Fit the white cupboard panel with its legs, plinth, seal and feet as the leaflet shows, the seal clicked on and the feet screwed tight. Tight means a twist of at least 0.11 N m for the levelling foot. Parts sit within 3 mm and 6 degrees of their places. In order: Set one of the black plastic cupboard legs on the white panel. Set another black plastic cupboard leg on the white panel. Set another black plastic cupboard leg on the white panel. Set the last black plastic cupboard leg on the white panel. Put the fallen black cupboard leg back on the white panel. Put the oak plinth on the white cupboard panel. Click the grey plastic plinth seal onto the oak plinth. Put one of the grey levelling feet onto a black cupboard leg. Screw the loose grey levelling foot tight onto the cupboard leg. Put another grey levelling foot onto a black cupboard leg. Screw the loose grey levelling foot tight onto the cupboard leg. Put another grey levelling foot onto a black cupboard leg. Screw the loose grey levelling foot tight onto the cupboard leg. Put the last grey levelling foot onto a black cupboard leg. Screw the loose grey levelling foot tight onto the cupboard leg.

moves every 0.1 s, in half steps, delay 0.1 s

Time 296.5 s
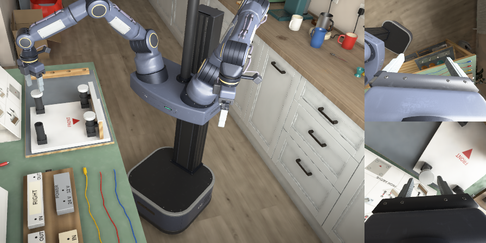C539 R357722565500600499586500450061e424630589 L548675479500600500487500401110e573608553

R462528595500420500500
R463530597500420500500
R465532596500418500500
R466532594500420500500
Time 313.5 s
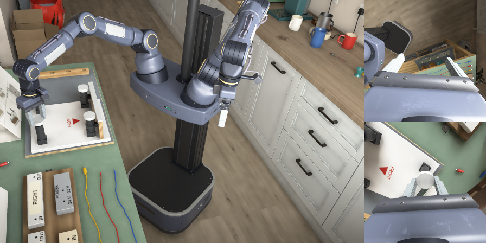C539 R375726514500600500437500422046e411651582 L548675479500600500487500401110e573608553

R503500501500616500500
R501500502499618498500
R501500502499614498500
R501500502499618498500
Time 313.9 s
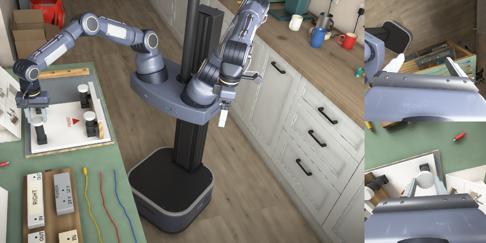C539 R375726514500600500400500494046e414650580 L548675479500600500487500401110e573608553

R503500501500618500500
R503500501500616500500
R503500501500614500500
R503500501497616499500
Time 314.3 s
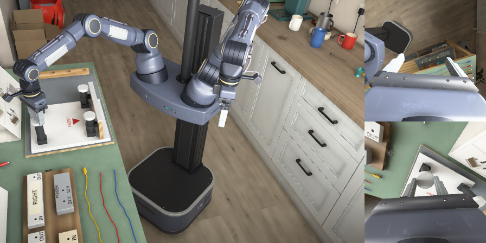C539 R375726514499600501422499562046e417649578 L548675479500600500487500401110e573608553

R503500501498616501500
R501500502497618499500
R501500502497618499500
R500500500498616501500
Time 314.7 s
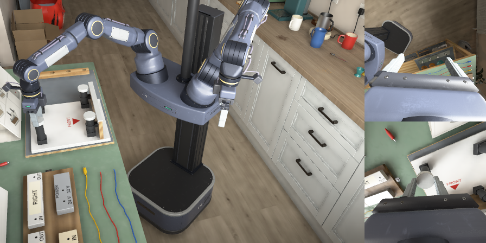C539 R375727514500600501504499600046e420648576 L548675479500600500487500401110e573608553

R500500500498616501500
R500500500498618501500
R501500502498616501500
R499500503499614503500
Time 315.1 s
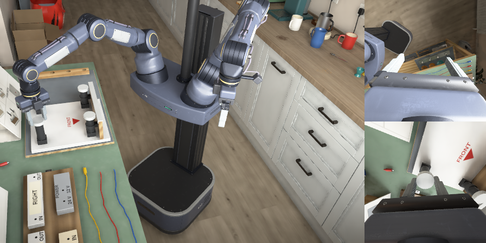C539 R375727514501600501577499564046e422648573 L548675479500600500487500401110e573608553

R499500503499618503500
R499500503501616502500
R499500503501610502510
R501500502501572502509
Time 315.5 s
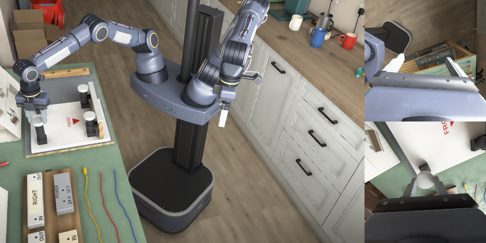C539 R375727514501600500599499487046e425648571 L548675479500600500487500401110e573608553

hold
hold
R499500503500500500500
hold
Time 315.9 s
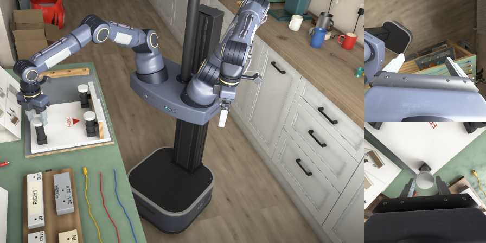C539 R375727514500600500594500466055e426649570 L548675479500600500487500401110e573608553

hold
hold
R501498504498454501500
R501498504498408501500
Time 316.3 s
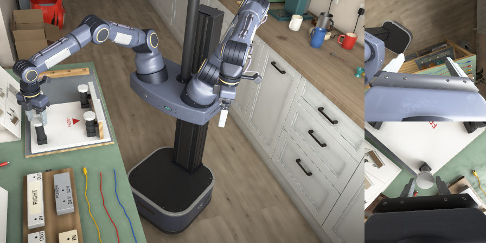C539 R375727514500600500595500468055e426649570 L548675479500600500487500401110e573608553

R501498502500386500500
R501498502500384500500
R501498502500384500500
R501498504500382500500
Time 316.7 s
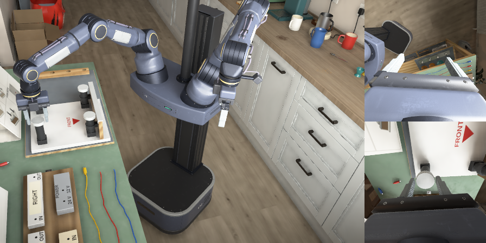C539 R375727514500600500588500547055e424648572 L548675479500600500487500401110e573608553

R501498502500384500500
R501498502500384500500
R499498503500384500500
R501498504500382500500
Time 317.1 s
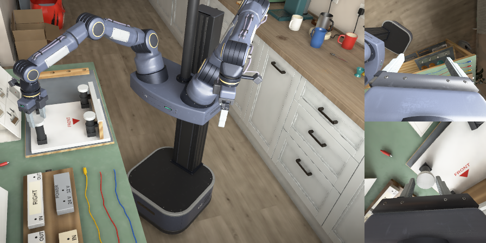C539 R375727514500600500525500597055e421648575 L548675479500600500487500401110e573608553

R501498504500384500500
R501498502500386500500
R501500502500384500500
R501500502500384500500
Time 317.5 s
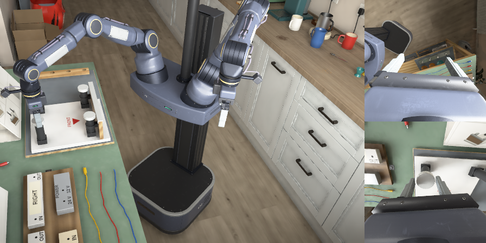C539 R375727514500600500445500584055e418648577 L548675479500600500487500401110e573608553

R499500504500382500500
R501498502500386500500
R501498502500384500500
R503498501500384500500
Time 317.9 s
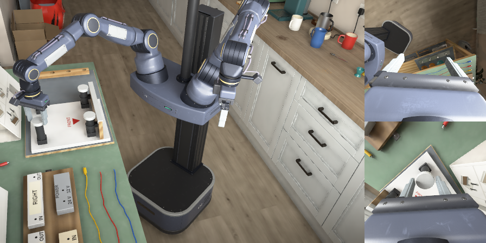C539 R375727514500600500401500515055e415649579 L548675479500600500487500401110e573608553

R501498502500382500500
R501498504500384500500
R501500502500384500500
R501500502500384500500
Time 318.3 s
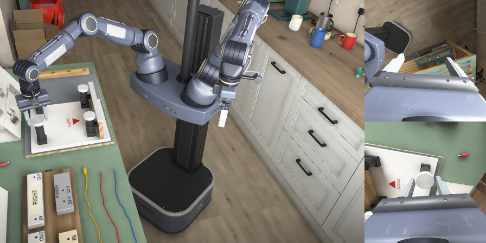C539 R375727514500600500423500436055e413650581 L548675479500600500487500401110e573608553

R501500502500386500500
R501498502498386501500
R501498504498384501500
R501498504500392500500
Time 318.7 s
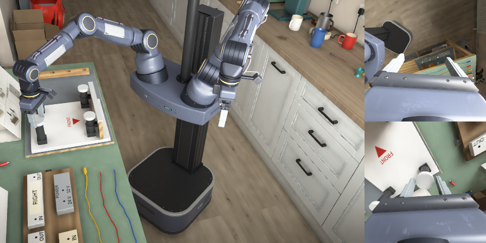C539 R375727514500600500495500400055e411652582 L548675479500600500487500401110e573608553

R501498502500430500500
R501498502500474500500
hold
R501498502500500500487
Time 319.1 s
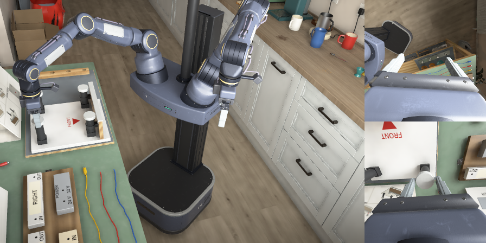C539 R375727514500600500536500407055e409653583 L548675479500600500487500401110e573608553

hold
hold
hold
hold
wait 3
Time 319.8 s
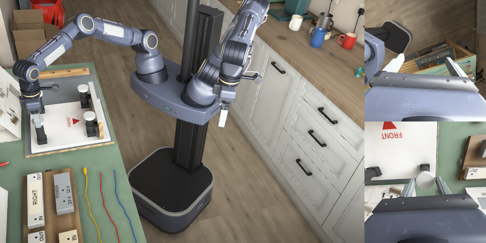C539 R375727514500600500536500407055e409653583 L548675479500600500487500401110e573608553

hold
hold
R501498504500508500500
R501498504500546500500e498502501
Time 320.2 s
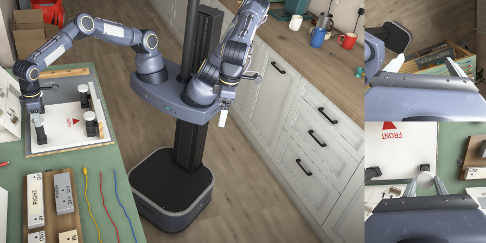C539 R375727514500600500536500407046e409653583 L548675479500600500487500401110e573608553

R501500502500588500500
R501500502500612500500
R501500502500616500500
R501500502500616500500
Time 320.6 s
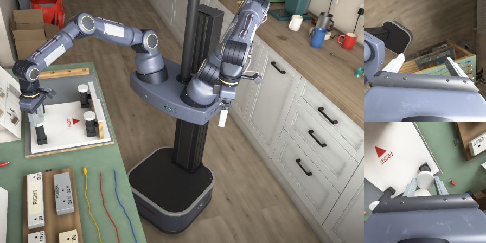C539 R375727514500600500474500403046e410652583 L548675479500600500487500401110e573607553

R501500502500616500500
R501500502500616500500
R503500501500614500500
R503500501500616500500
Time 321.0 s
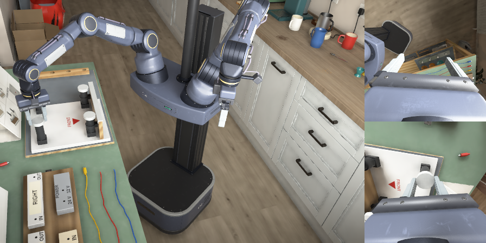C539 R375727514500600500412500453046e412651581 L548675479500600500487500401110e573608553

R501500502500618500500
R501500502500616500500
R501500502498614501500
R501500502498616501500
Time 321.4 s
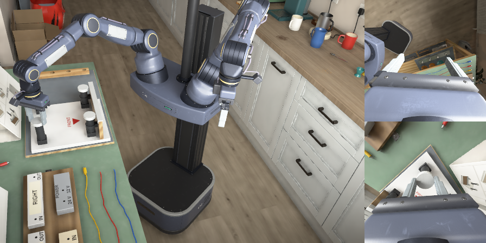C539 R375727514500600500406499535046e415649579 L548675479500600500487500401110e573608553

R501500502497618499500
R501500502499616498500
R503500501500616500500
R503500501500618500500
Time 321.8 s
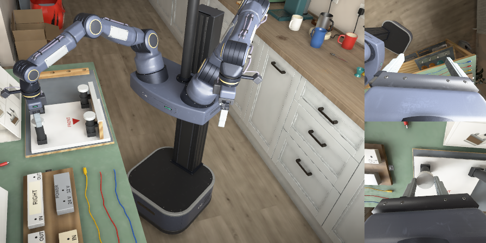C539 R375727514500600501462499593046e418649577 L548675479500600500487500401110e573608553

R501500502498618501500
R501500502498616501500
R501500502498616501500
R501500502498618501500
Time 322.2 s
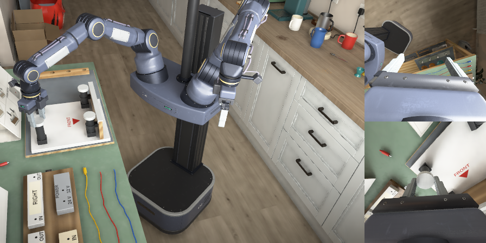C539 R375728514500600501545499589046e421648574 L548675479500600500487500401110e573608553

R501500502498616501500
R501500502498616501500
R501500502500616500500
R501500502500616500500
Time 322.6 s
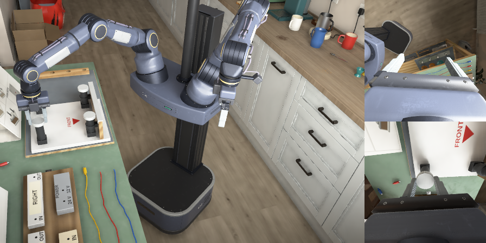C539 R375728514500600500596500527046e424648572 L548675479500600500487500401110e573608553

R501500502500608500510
R501500502500570500509
hold
hold
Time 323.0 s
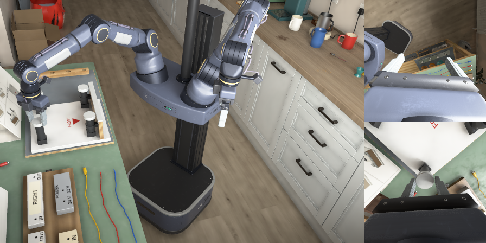C539 R375728514501600500594499466056e426649570 L548675479500600500487500401110e573608553

hold
hold
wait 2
R499498504500454500500
R501498504500408500500
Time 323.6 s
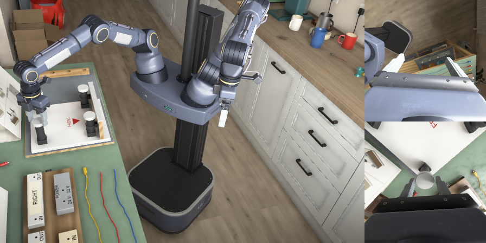C539 R375728514501600500595500468055e426649570 L548675479500600500487500401110e573608553

R501498502500386500500
R501498502498386501500
R501498502498384501500
R501498502500384500500
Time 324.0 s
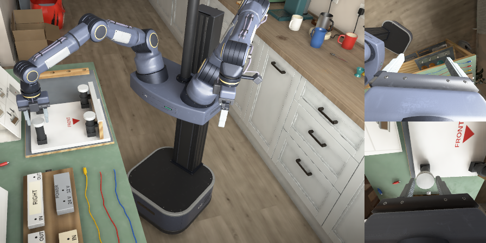C539 R375728514500600500588500547055e424648572 L548675479500600500487500401110e573608553

R501498502500386500500
R499498503500384500500
R499498504500384500500
R501498502500382500500
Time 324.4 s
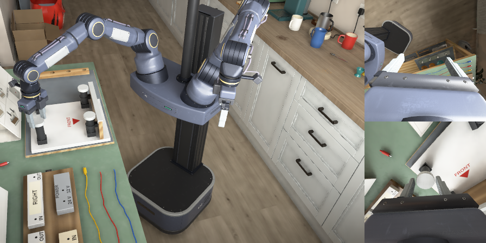C539 R375728514500600500525500597055e421648575 L548675479500600500487500401110e573608553

R501498502500382500500
R501498502500384500500
R501498502500384500500
R501500504500384500500
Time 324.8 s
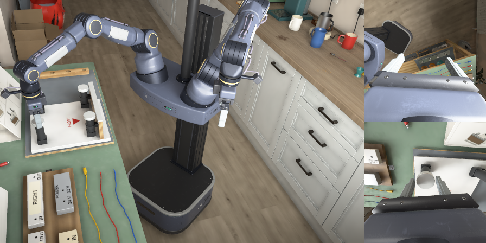C539 R375728514500600500445500583055e418649577 L548675479500600500487500401110e573608553

R501500504500382500500
R501498502500382500500
R501498502500386500500
R501500502500384500500
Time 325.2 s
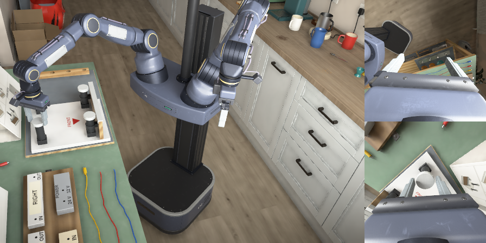C539 R375728514500600500401500514055e415649579 L548675479500600500487500401110e573608553

R501500502500384500500
R501498502500382500500
R503498501498384501500
R501498504498384501500
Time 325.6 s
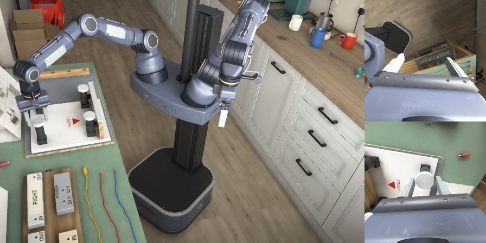C539 R375728514500600500416500445055e413651580 L548675479500600500487500401110e573608553

R501498504500384500500
R501498502500382500500e485518507
R501500502500382500500
R499500503500386500500
